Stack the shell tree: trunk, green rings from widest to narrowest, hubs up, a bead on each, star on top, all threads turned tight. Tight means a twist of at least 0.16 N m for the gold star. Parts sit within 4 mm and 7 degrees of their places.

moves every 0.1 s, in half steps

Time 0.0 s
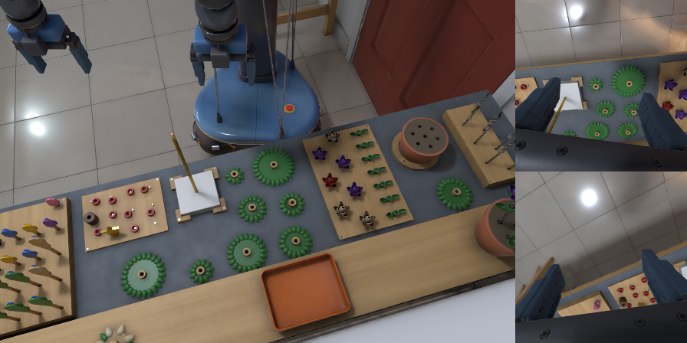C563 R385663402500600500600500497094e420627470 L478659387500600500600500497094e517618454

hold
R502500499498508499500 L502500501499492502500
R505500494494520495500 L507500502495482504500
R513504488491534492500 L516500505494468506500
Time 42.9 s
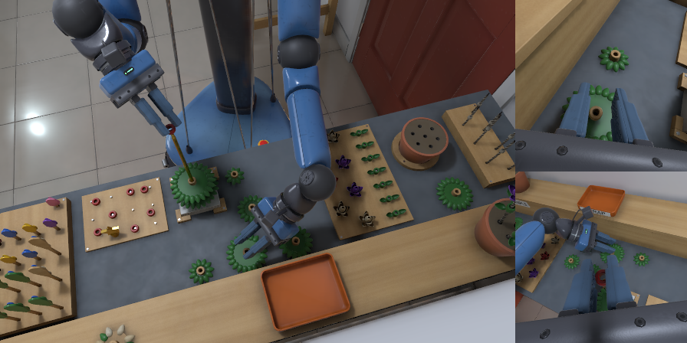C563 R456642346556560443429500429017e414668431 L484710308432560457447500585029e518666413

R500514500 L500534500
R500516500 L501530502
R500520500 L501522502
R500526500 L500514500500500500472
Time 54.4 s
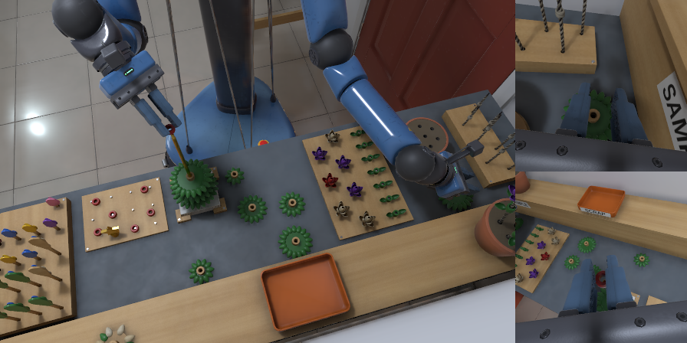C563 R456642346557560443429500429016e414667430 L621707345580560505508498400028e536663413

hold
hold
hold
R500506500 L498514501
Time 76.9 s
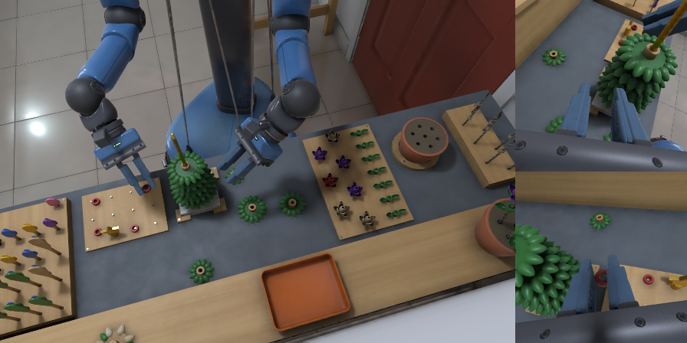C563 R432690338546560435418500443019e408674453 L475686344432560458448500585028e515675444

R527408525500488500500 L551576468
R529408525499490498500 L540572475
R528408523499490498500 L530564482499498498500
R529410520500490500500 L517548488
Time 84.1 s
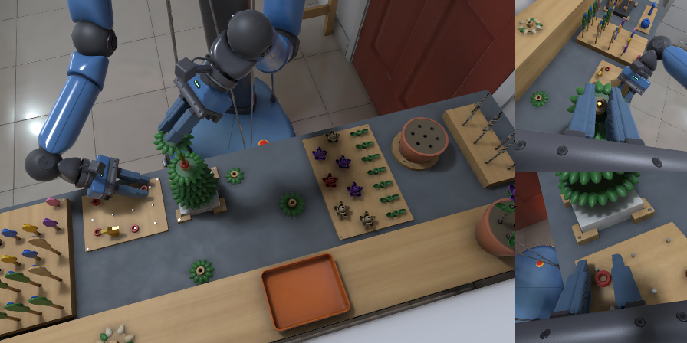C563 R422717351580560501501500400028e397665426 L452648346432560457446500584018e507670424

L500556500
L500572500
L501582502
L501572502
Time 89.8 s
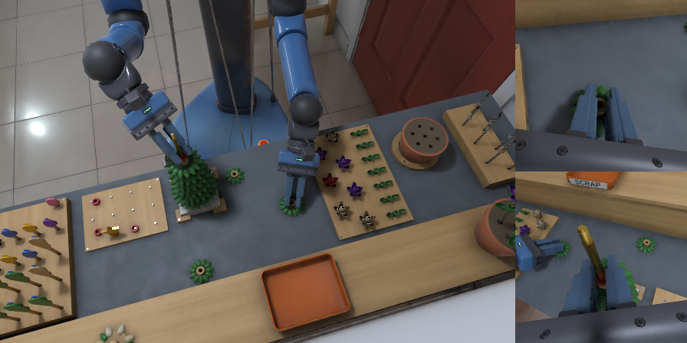C563 R456669346556560443429500430016e411673448 L514717338486560421401500517016e514674463

hold
hold
hold
hold
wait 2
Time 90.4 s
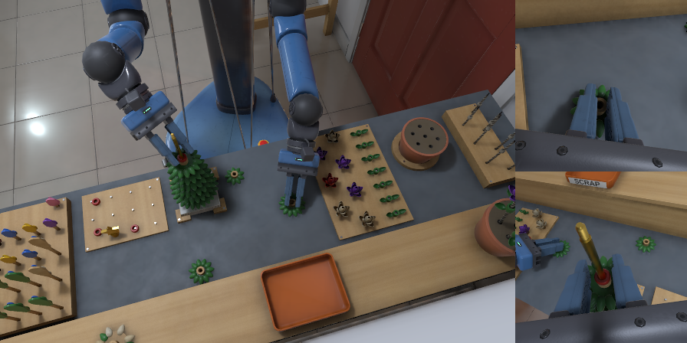C563 R456669346556560443429500430028e411673448 L514717338486560421401500517016e514674463

R489496512 L500488500
R474492525 L498472501
R455494531500504500500 L492452502500506500500
R439502525500510500500 L483434505500512500500
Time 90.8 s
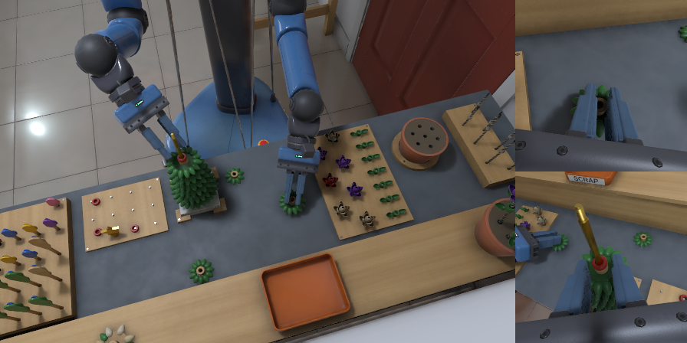C563 R452668349556560443429500430028e410674452 L513713338486560421402500518016e514674464

R429524494500518500500 L471416507500516500500
R428544462500524500500 L461408508500518500500
R433558445500528500500 L452406508500520500500
R440564441501528502500 L449408510500522500500
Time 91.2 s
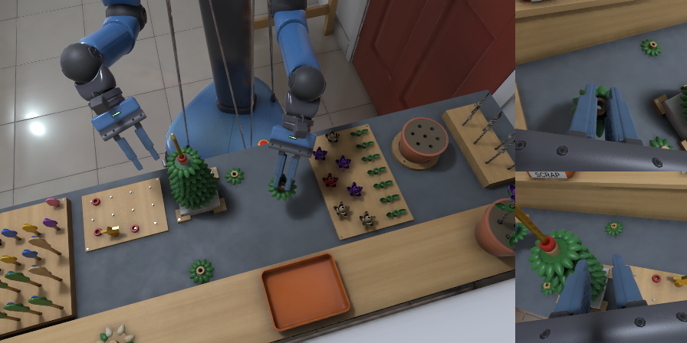C563 R436675346547560435419500441028e408674456 L506694340476560424405500530016e515675462

R446566441501528502500 L449408510500524500500
R452568439500528500500 L447406510501522502500
R457572440498526501500 L445408511501522502500
R462574443498524501500 L444410509500524500500
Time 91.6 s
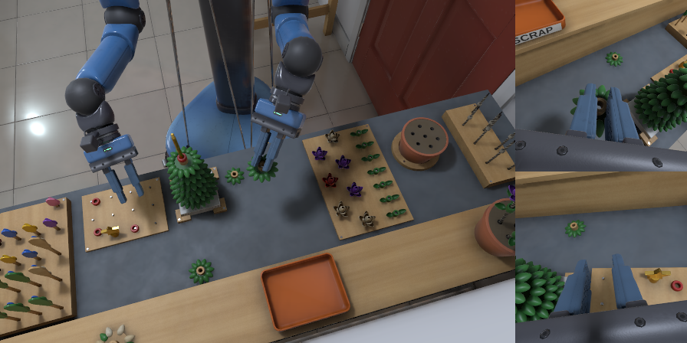C563 R423692331531560426408500461028e408674453 L493671343462560430412500547016e515675453

R470570451500522500500 L442412509500524500500
R479564460500518500500 L440412510501524502500
R489548476498512501500 L434416510501526502500
R495534491500508500500 L426422512500528500500
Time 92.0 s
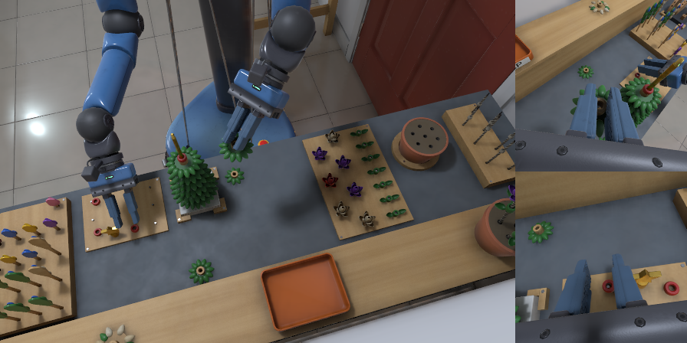C563 R418706323521560423403500474028e408673448 L480652345450560438422500563016e514674437

R499516498 L418430513500530500500
L412442512500532500500
R500500500 L414462507500530500500
L423480501501526502500
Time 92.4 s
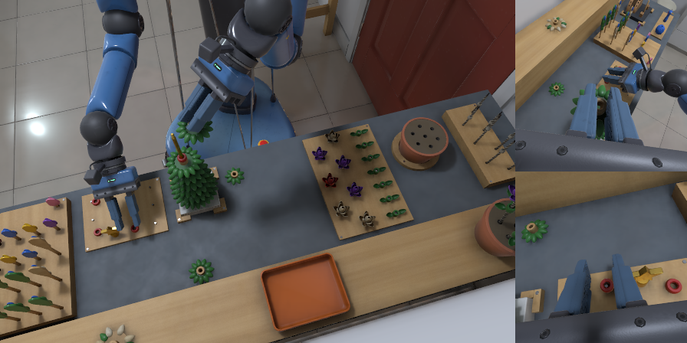C563 R418708322520560423403500476028e408673448 L461640347437561451439500579016e508669421

L444496496501518502500
L467504493498510501500
L484504496
hold
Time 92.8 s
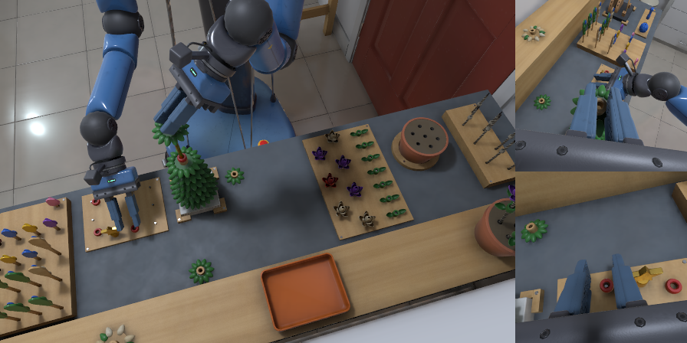C563 R418708322520560423403500476028e408673448 L452640346433560457446500584016e505668418

hold
hold
R500514500 L502506499
R500530500 L501510498
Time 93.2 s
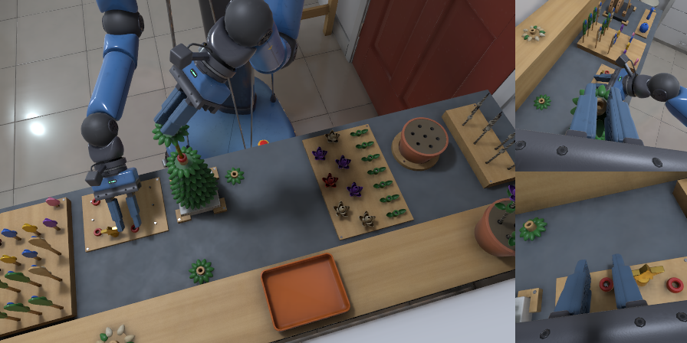C563 R418710322520560423403500475028e408673448 L452640346433560457446500584016e505668419

R500534500 L502514499
R500530500 L500516500
R498524501 L500518500
R498516501499500502472 L501522502
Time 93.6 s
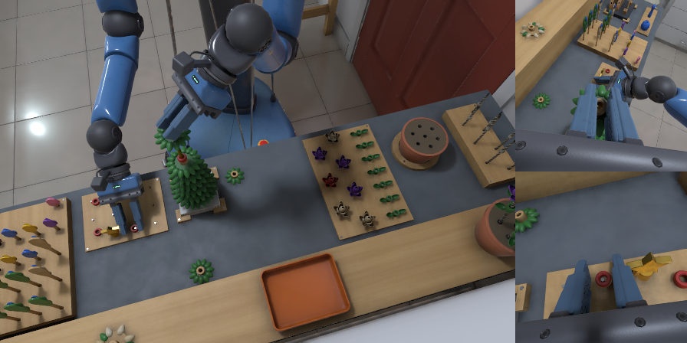C563 R418717322520560423403500475028e408673447 L452644346433560457446500584016e506669421

R501506502 L501534502
R501502502500500500500 L500546500
L500558500
L500564500
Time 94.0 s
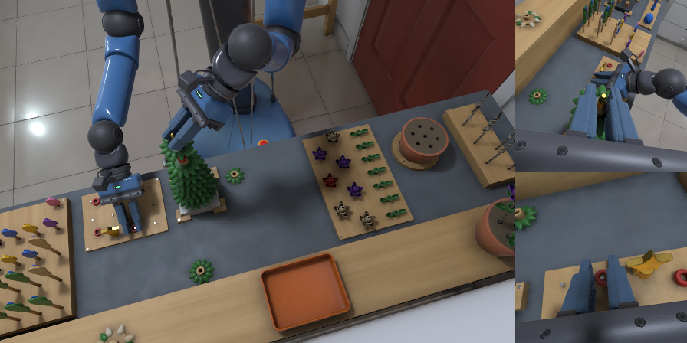C563 R418717323519560422403500475019e408673447 L452656346433560457446500584016e508672429

L500558500
L500542500
L500526500
L500514500500500500512
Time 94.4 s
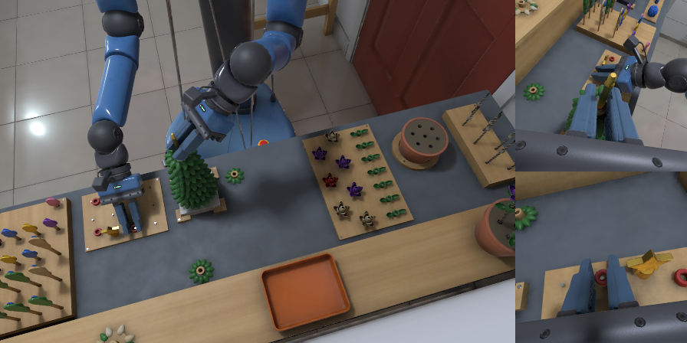C563 R418717323519560422403500475019e408673447 L452664346433560457446500584016e510673435

hold
hold
hold
hold
hold
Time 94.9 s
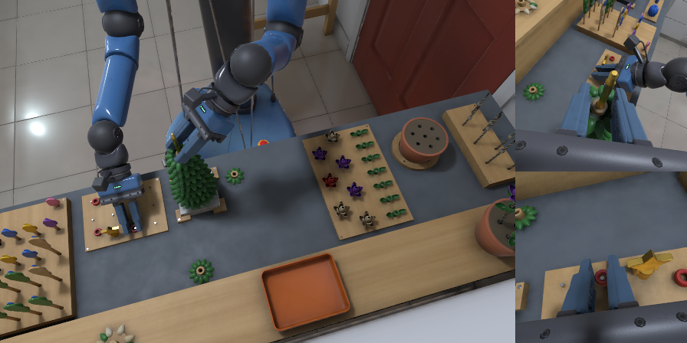C563 R418717322519560422403500475019e408673447 L452664346433560457446500584028e510673435

R500486500 L516496512
R502472501 L533492519
R508454506500496500500 L554492513
R514436512500492500500 L566498498502502499500
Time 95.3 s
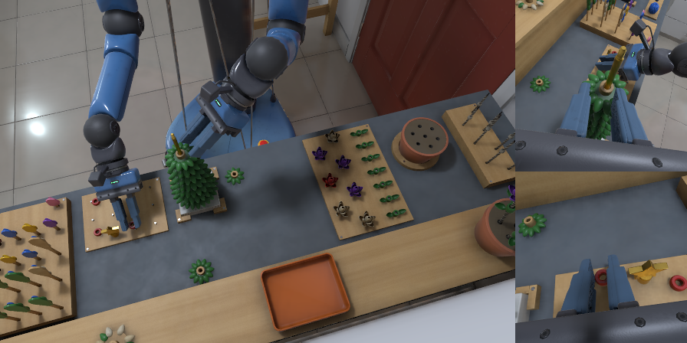C563 R418712323520560423403500474019e408673448 L459663349433560457446500584028e512674438

R525422520500488500500 L562514462
R535414525500484500500 L547532427500502500500
R538412530500484500500 L526548413500504500500
R542410533502482499500 L507558412
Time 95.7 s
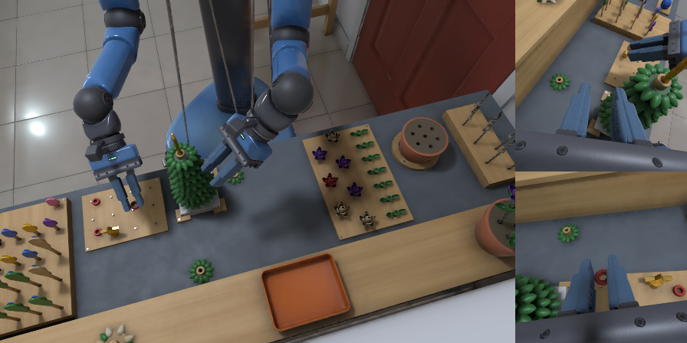C563 R426691330529560426407499463019e408674451 L470672333431560459449500586028e514672430

R542410535502482499500 L491564415
R540410536500482500500 L480568420
R540410536499480498500 L473570425
R538410534499480498500 L468570424
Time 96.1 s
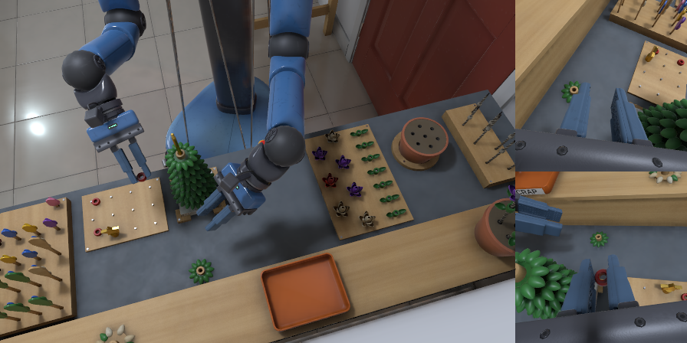C563 R435671338540560431413500450019e409673449 L465687315431560459449499586028e512669418

R537408533500480500500 L466570425500496500500
R541410531500480500500 L466572431
R548412533500480500500 L472570442
R549416531500480500500 L477562453498498499500
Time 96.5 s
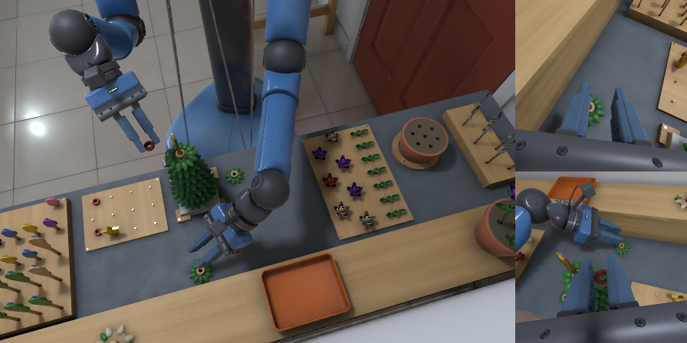C563 R444651345549560437421499438019e410671441 L459702301432560459448499585028e509662406

R553426523502480499500 L483548472
R554446513502484499500 L490534486
R546472500500488500500 L496518495500498500500
R531494493499492498500
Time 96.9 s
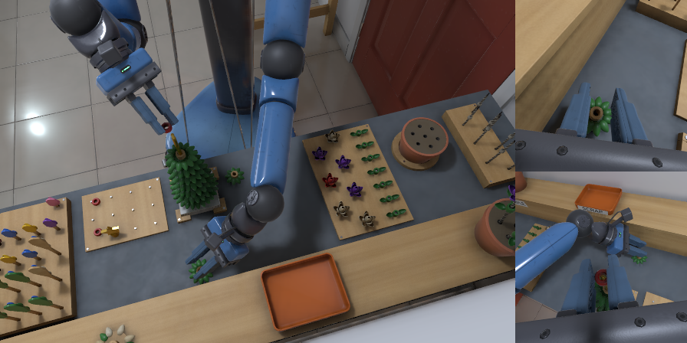C563 R454642347555561443428500431019e414668431 L457709297432560458447500585028e508659400

R515500493499496498500
hold
hold
R500500500
hold
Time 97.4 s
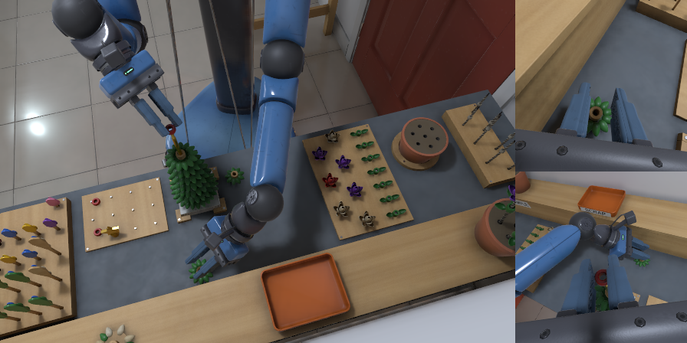C563 R456642346557560444429500429019e414667430 L457709298432560457447500585028e508659401

R500504500 L500508500
R498510501 L501522502
R498514501 L501530502
R498516501 L500532500
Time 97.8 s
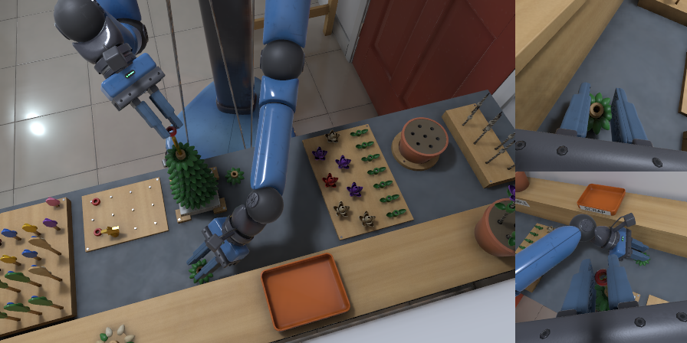C563 R456644346556560444429500429019e414668432 L457713298432560458447500585028e508658400

R500522500 L499526498
R500526500 L500518500
R500536500 L501510502500500500472
R500548500 L501504502
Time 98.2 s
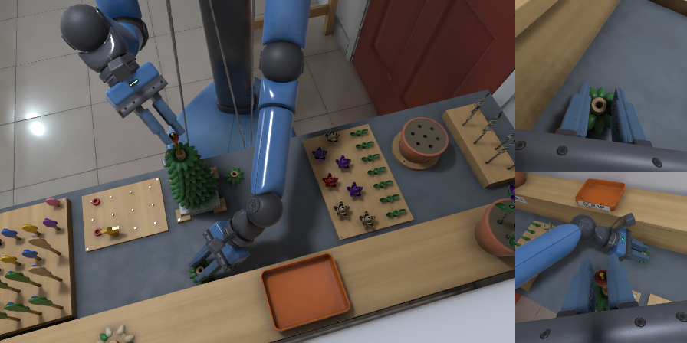C563 R456650346556560444429500429019e413670436 L457717298432560457447500585028e507657398

R501554502
R501550502
R500540500
R500524500
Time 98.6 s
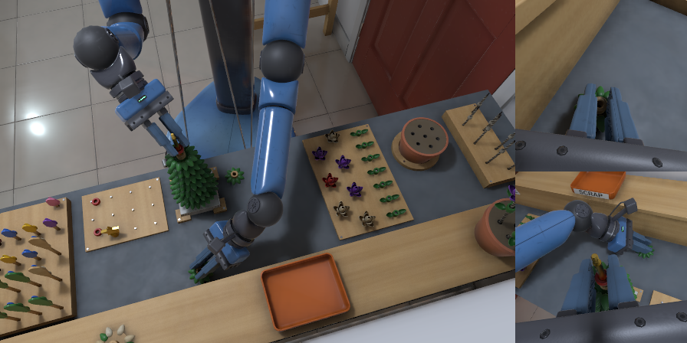C563 R456661346557560443429500429019e412672443 L457717298432560457447500585016e507657398

R498512501500500500510
R500504500500500500509
R500500500
hold
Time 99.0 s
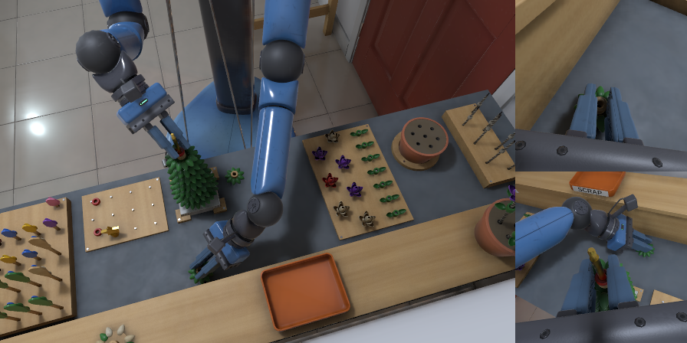C563 R456663346557560444429500429019e412672444 L457717298432560457447500585016e507657398

hold
hold
hold
hold
R488494514 L500488500
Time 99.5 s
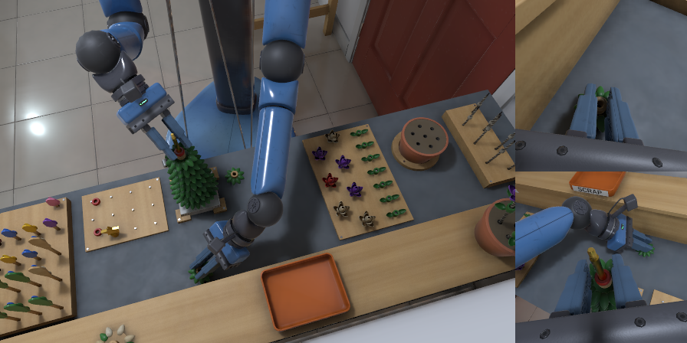C563 R456662346557560444429500429028e412672444 L457717298432560457447500585016e507657398

R472492525 L500474500
R451498532500502500500 L500452506
R435510533 L498434515
R422530518500502500500 L499418523500498500500
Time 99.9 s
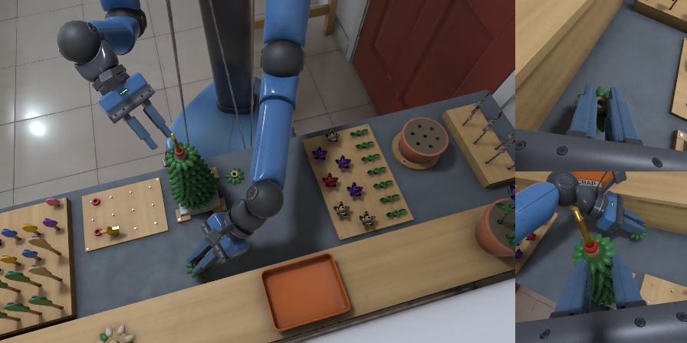C563 R443664353556560443429500430028e409674451 L457705300433560457446500584016e508660403

R415548497500504500500 L499410532
R416560484500506500500 L500408535500498500500
R418564479500506500500 L501408537
R418564479501504502500 L500408542
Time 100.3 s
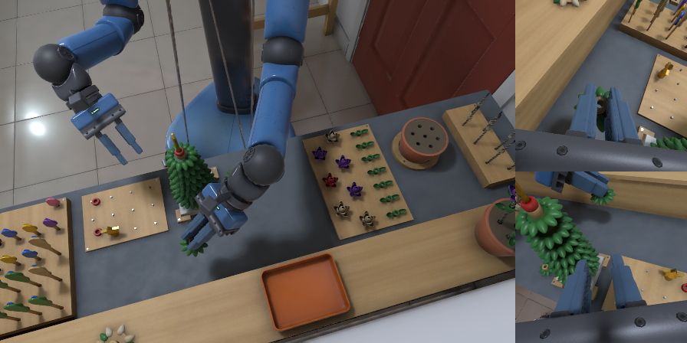C563 R425677349554560441426500433028e407674456 L458685308434560456445500583016e509665411

R418564479501504502500 L500408542500500500500
R418564479500506500500 L500406542
R416564478500506500500 L500408542
R418564479501506502500 L499410544
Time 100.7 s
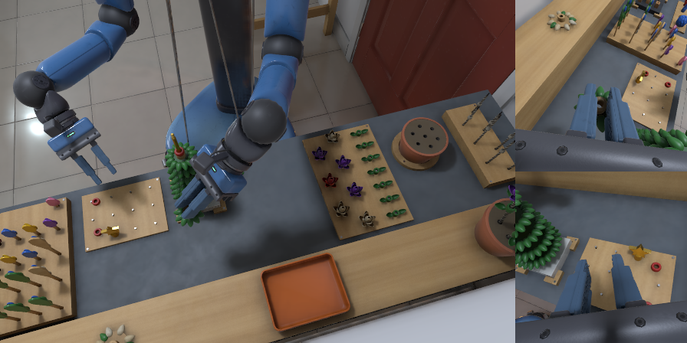C563 R408690345552560440424501435028e404674454 L458667316434560455444500583016e509666414

R423564480501506502500 L500410546
R434564483 L499414552
R448558487498504501500 L497418559501504502500
R467546493 L496428570
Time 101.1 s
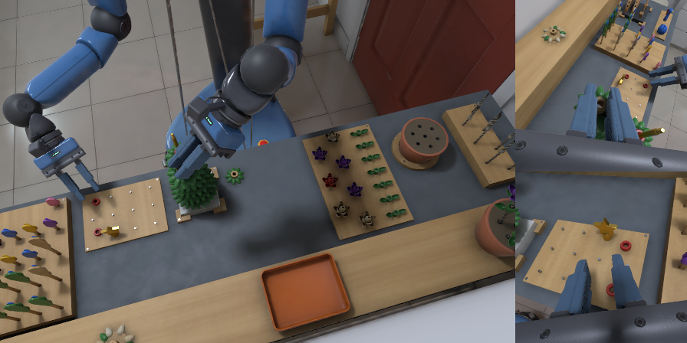C563 R393705341550560437422500437028e400673449 L458646330433560456445500583016e508666413

R484532496501502502500 L493442580500504500500
R496516499 L484462578
R500504500 L479480567
L474496539
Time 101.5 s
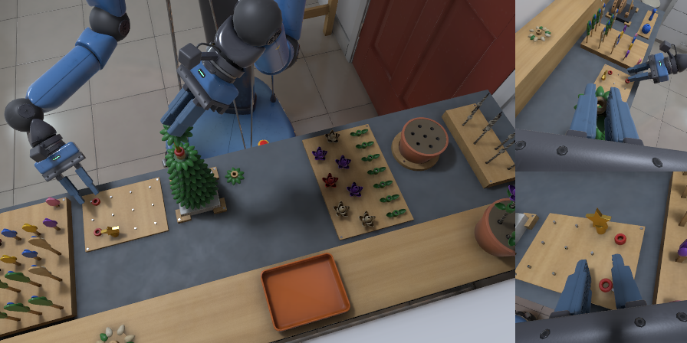C563 R391708341550560437422500438028e399673449 L455639346433560456446500584016e506667417

L474508512
L483508499502502499500
hold
hold
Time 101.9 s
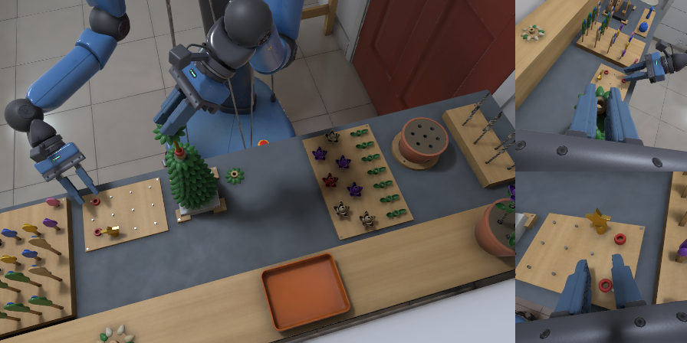C563 R391708341549560438422500438028e399673449 L452640346433561458447500585016e505668418

hold
R501514502 L502504501
R501530502 L503510503
R501534502 L501516502
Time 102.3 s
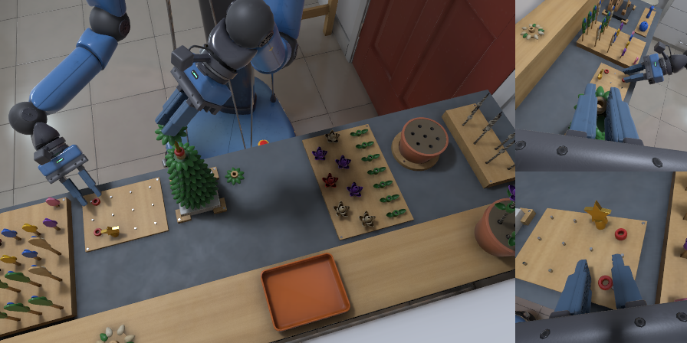C563 R392712341550560438422500438028e399673449 L452641346433560458447500585016e506668419

R500530500 L500518500
R500524500 L500520500
R500514500500502500472 L501526502
R501506502 L501538502
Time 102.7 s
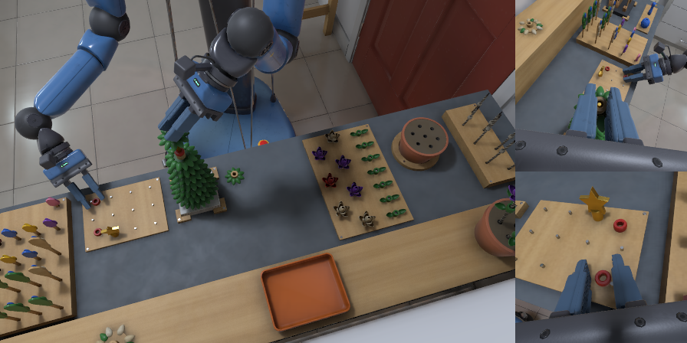C563 R392717341549560437421500438027e399673449 L452647346433560458447500585016e507670423

R501502502500500500500 L500544500
L500544500
L500540500
L500530500
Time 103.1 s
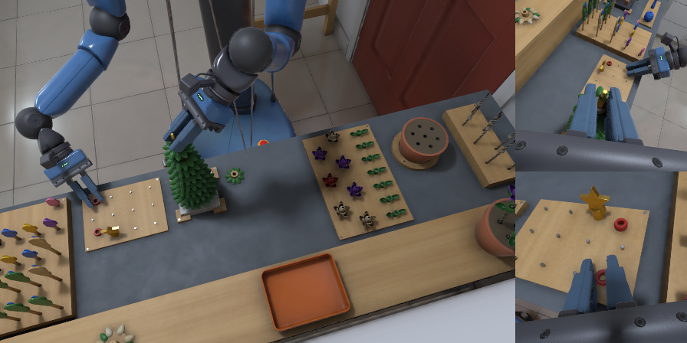C563 R392717341549560437421500438016e399673449 L452657346433561458447500585016e509672430

L501516502500500500512
hold
L500502500
hold
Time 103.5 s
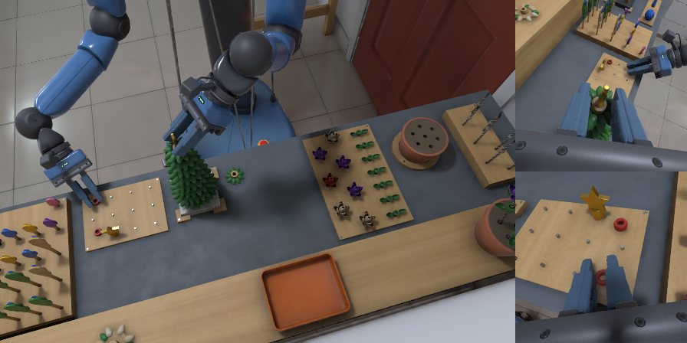C563 R392717341549560437421500438016e399673449 L452658346433560458447500585028e509672431

hold
hold
R500488500 L513494509
R502472499 L529492518
R511454501500498500500 L544498528
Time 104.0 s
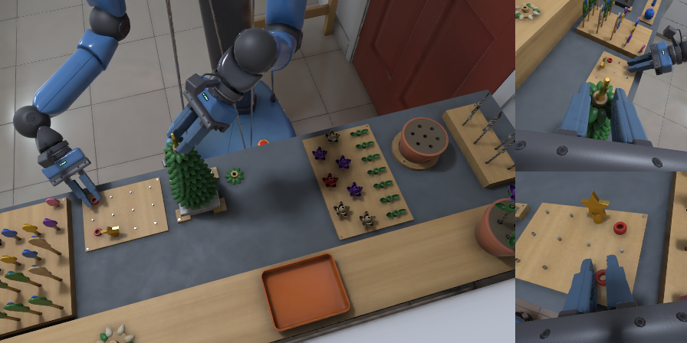C563 R392714341549560437421500438016e399673449 L455657348433560458447500585028e510673433

R522438504 L554510534
R537424505500496500500 L551540530
R552416505500494500500 L541570523
R561418507500494500500 L530586516
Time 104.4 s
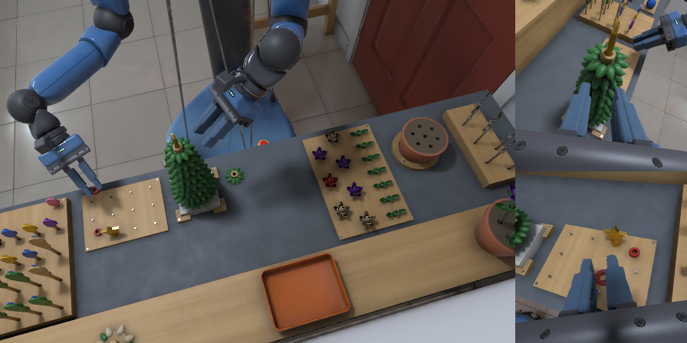C563 R400698342551561439423499436016e401673451 L466666355432560458447500585028e514675445

R565420507499494498500 L524590511
R567422507499494498500 L522590510
R567422509499494498500 L522590512
R568422511499494498500 L522590512
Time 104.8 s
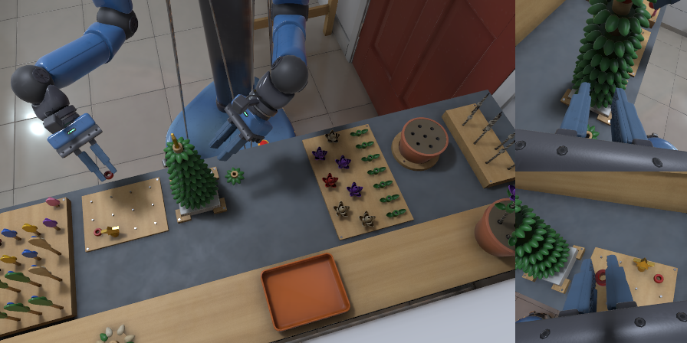C563 R414681344553560441426500433016e404674450 L471686357432560458447500585028e516675458

R568422511500494500500 L522588512
R566424511500494500500 L517580509
R567424513500494500500 L512568507
R567424513 L507550504
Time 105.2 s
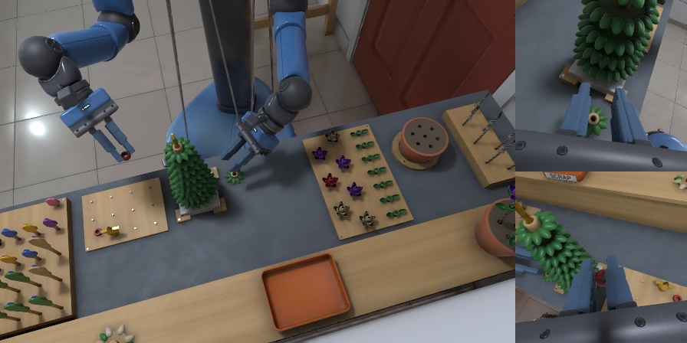C563 R429664346555560443428499430016e406673446 L475704359432560458447500585028e515674464

R569426512 L504532501
R570424510499498498500 L502516499
R569428508
R568440502
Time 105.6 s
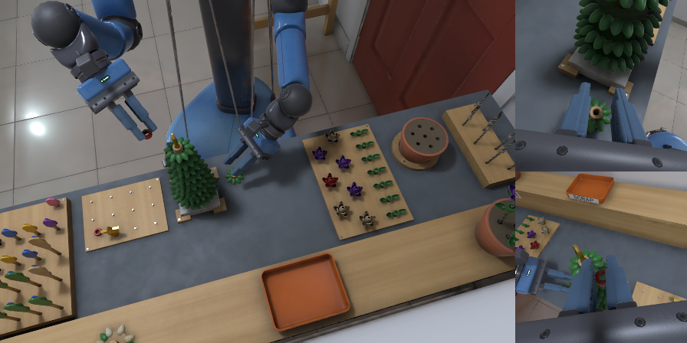C563 R445647348556560443429500430016e410670437 L476709359433560458447500585028e515674464

R561456496
R545478490
R529496487
R514502491
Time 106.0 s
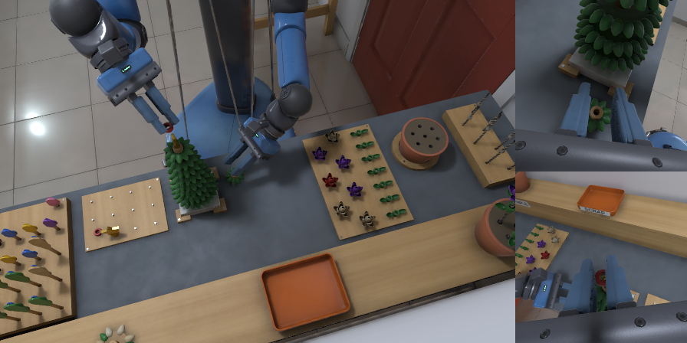C563 R456641346556560443429500429016e414667430 L476708359433560458447500585028e515674464

R503502497
hold
hold
R498506501 L501514502
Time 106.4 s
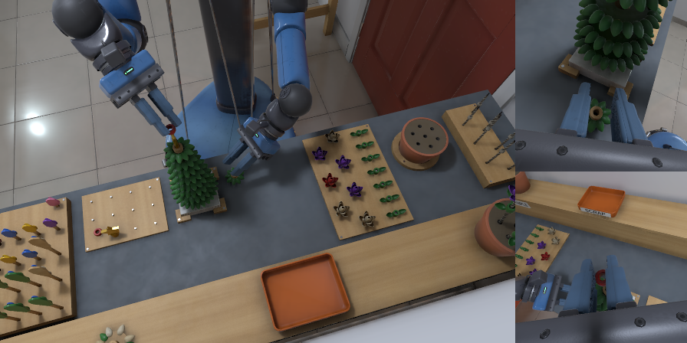C563 R456642346556560443429500429016e414667430 L476709359433560458447500585028e515674464

R498512501 L499530502498500501500
R498516501 L499534502
R500518500 L500532500
R500524500 L500524500
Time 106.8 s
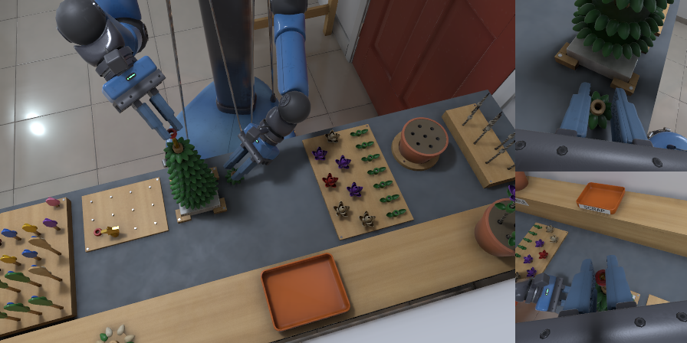C563 R456646346556560443429500429016e414669433 L475716359432560457447500585028e515674464

R500528500 L500514500500500500472
R500536500 L500506500
R500542500 L500502500
R498532501
